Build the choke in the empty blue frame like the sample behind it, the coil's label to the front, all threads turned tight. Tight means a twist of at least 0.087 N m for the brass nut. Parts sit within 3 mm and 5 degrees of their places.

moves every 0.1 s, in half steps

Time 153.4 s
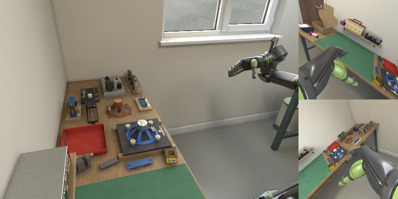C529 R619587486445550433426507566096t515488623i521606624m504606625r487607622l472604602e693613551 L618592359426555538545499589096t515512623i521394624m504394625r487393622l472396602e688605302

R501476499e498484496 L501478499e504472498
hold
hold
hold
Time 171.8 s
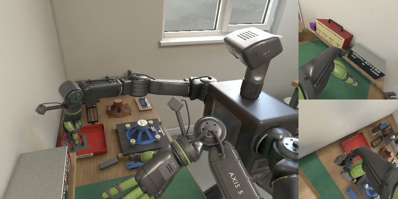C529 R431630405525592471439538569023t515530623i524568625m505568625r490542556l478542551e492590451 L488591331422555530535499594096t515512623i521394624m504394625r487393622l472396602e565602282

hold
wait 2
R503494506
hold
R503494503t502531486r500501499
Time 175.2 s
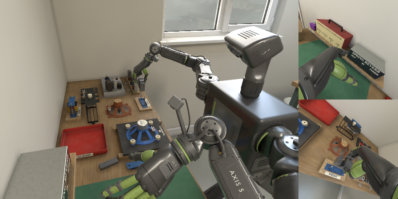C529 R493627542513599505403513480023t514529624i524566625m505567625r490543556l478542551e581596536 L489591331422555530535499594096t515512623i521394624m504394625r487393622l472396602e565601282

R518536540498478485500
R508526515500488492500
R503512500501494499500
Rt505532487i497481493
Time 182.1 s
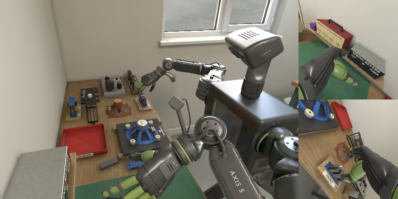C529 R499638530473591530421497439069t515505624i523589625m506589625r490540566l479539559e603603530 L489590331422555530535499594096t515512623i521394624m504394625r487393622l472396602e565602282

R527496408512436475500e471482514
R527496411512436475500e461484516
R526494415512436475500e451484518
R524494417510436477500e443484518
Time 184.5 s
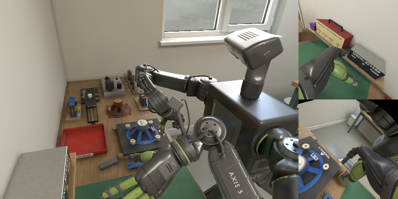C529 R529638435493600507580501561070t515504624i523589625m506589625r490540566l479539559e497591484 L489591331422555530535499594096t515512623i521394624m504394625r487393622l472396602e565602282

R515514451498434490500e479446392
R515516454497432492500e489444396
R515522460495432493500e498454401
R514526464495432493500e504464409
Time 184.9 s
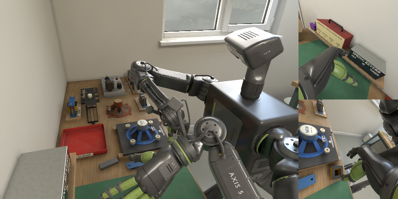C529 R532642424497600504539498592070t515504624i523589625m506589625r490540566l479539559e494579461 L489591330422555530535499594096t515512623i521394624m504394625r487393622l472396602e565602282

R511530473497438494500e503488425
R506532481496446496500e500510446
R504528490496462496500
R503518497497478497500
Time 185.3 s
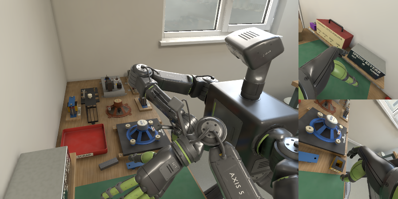C529 R534649419500600501501499600070t515504624i523589625m506589625r490540566l479539559e494579448 L489591330422555530535499594096t515512623i521394624m504394625r487393622l472396602e565602282

R501508501497490500500
hold
R503500503500500500500
hold
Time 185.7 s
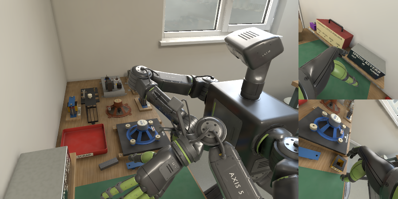C529 R534650419500600500496500600070t515504624i523589625m506589625r490540566l479539559e494580448 L489591330422555530535499594096t515512623i521394624m504394625r487393622l472396602e565602282

R500498503
hold
R499502504
R495510506
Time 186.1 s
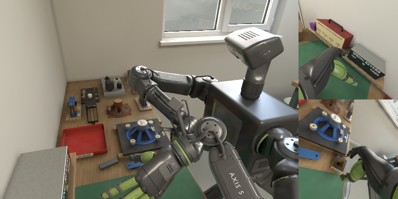C529 R534650419500600500496500600070t515504624i523589625m506589625r490540566l479539559e494580448 L489591330422555530535499594096t515512623i521394624m504394625r487393622l472396602e565602282

R491520510
R485534513
R486540512
R495538506
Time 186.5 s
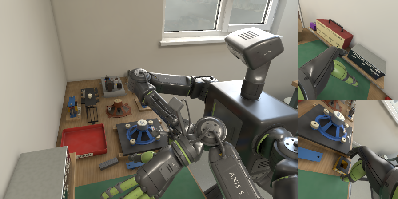C529 R531657421500600500496500600070t515504624i523589625m506589625r490540566l479539559e493585450 L489591330422555530535499594096t515512623i521394624m504394625r487393622l472396602e565602282

R500530503
R501522501
R501512501
R501504501
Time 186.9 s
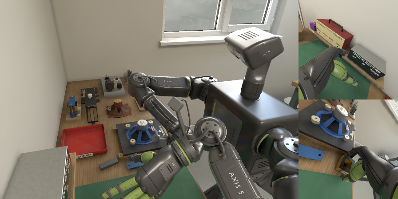C529 R531662421500600500496500600070t515504624i523589625m506589625r490540566l479539559e493589450 L489591330422555530535499594096t515512623i521394624m504394625r487393622l472396602e565602282

hold
hold
Rt500514500i500487500m500488500
hold
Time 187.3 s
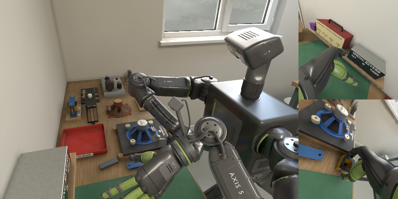C529 R531663421500600500496500600057t515511624i523583625m506583625r490540566l479539559e493589450 L489591330422555530535499594096t515512623i521394624m504394625r487393622l472396602e565602282

Rt500513500i500488500m500488500
Rt500501500i500501500m500501500
Rt501516498i500495499m500495498r500500498l500500499
Rt503531493i499487498m500489496r500500497l500500497
Rt503537490i499482497m500484495
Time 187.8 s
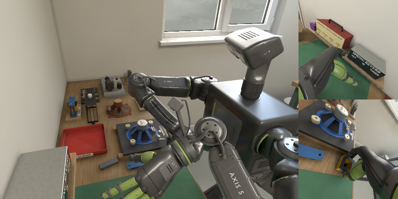C529 R531663421500600500496500600049t515516624i524580625m506580625r490540563l479539557e493589450 L489591330422555530535499594096t515512623i521394624m504394625r487393622l472396602e565602282

Rt503535491r500500497l501500497
Rt503538489i498478496m499480495r500500497
Rl501501498
Rr500500497l500500498
hold
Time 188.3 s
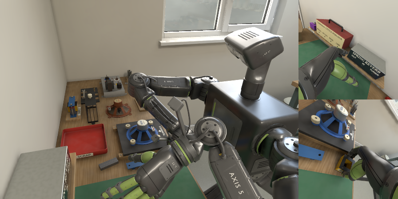C529 R531663421500600500496500600049t515516624i523579625m506580625r491540560l479540554e493589450 L489591330422555530535499594096t515512623i521394624m504394625r487393622l472396602e565602282

Rm500481495r499501497l500500498
hold
Rt504537489i499480496m500482495
R502500504t503536489r500501499l500501499
hold
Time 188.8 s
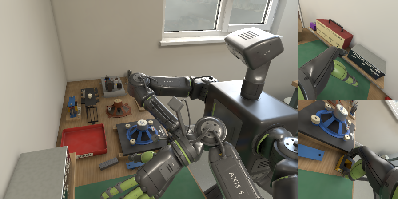C529 R531663421500600500496500600049t515516624i524579625m506580625r490541557l479541552e492589450 L489591330422555530535499594096t515512623i521394624m504394625r487393622l472396602e565602282

R502500504t503535490i498481497m500483496r500501499
Rr500501499l500501499
Rm499483496
R501498501t503534491i498482497r500501499
R501490501
R500478503
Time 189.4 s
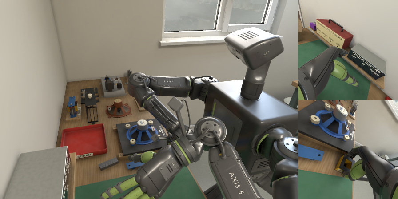C529 R531662422500600500496500600049t515516624i523580625m506580625r490543556l478542551e493589450 L489591330422555530535499594096t515512623i521394624m504394625r487393622l472396602e565602282

R500456503e505464507
R501436501e506448511
R501426501e515426508
R503430503t503533491m500484496e519428506
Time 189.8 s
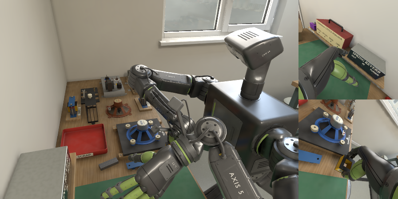C529 R531650422500600500496500600049t515516624i523580625m506580625r490543556l478542551e494578452 L489591331422555530535499594096t515512623i521394624m504394625r487393622l472396602e565602282

R501448501e515452508
R501468501
R500484503
hold
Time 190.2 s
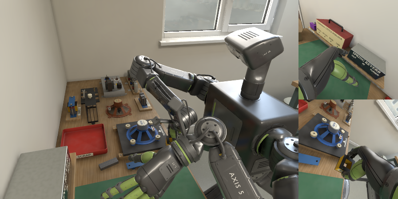C529 R531643422500600500496500600049t515516624i523580625m506580625r490543556l478542551e496571454 L489591330422555530535499594096t515512623i521394624m504394625r487393622l472396602e565602282

R501498501
hold
hold
hold
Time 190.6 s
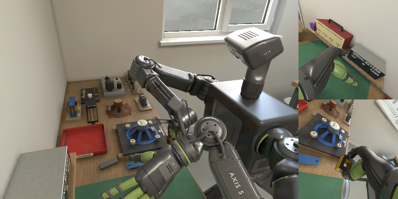C529 R531643422500600500496500600049t515516624i523580625m506580625r490543556l478542551e496571453 L489591330422555530535499594096t515512623i521394624m504394625r487393622l472396602e565602282

R498496514500508500500
R493496531499518501500
R487494556497534506500
R481492575496548507500e514494613
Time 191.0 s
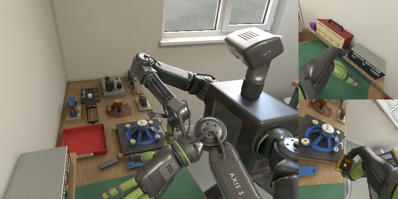C529 R528642430498600499515501599049t515516624i523580625m506580625r490543556l478542551e496571463 L489591330422555530535499594096t515512623i521394624m504394625r487393622l472396602e565602282

R479488586493558510500e529494637
R480486590492564515500e545502646
R482486589495566517500e558512642
R481486583495566517500e570520634
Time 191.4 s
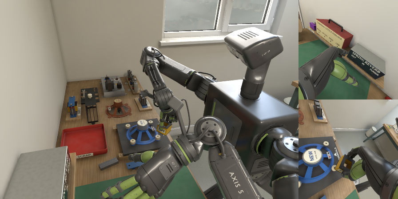C529 R523640449486599497559510580049t515516624i523580625m506580625r490543556l478542551e505572494 L489591331422555530535499594096t515512623i521394624m504394625r487393622l472396602e565602282

R480486579495568517500e581528625
R481484577497568516500
R481484577497568516500
R481486575497568516500
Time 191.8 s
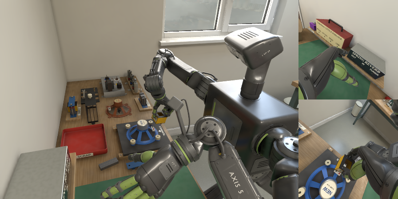C529 R518637467474597504589522541049t515516624i523580625m506580625r490543556l478542551e524581519 L489591331422555530535499594096t515512623i521394624m504394625r487393622l472396602e565602282

R482486573497568516500
R481484572495566517500
R481484569492566515500
R481486569491568513500
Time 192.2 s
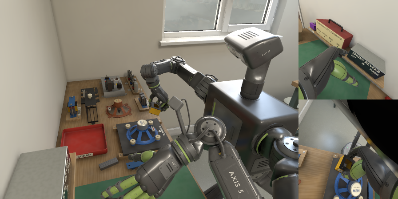C529 R513635483469594513594532491049t515516624i523580625m506580625r490543556l478542551e544595532 L489591331422555530535499594096t515512623i521394624m504394625r487393622l472396602e565602282

R481486569491566513500
R479486568488566513500
R481486566486568512500e561528510
R481488566486566512500e564510510
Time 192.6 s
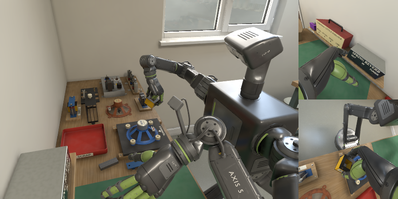C529 R509633497469593519577536448049t515516624i523580625m506580625r490543556l478542551e559604535 L489591331422555530535499594096t515512623i521394624m504394625r487393622l472396602e565602282

R481488566486566512500e561500507
R480488563485566511500e555496504
R482488562483566509500e551488503
R480490560482566508500e543492501
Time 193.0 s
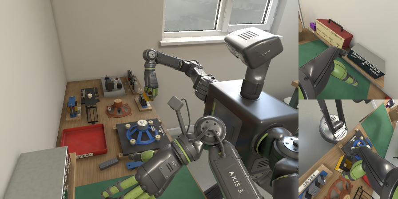C529 R504631512473594522539532414049t515516624i524580625m506580625r490543556l478542551e571603536 L489591331422555530535499594096t515512623i521394624m504394625r487393622l472396602e565602282

R482490559480566507500
R480492558480564507500
R481496556480564504500
R483498555479566502500
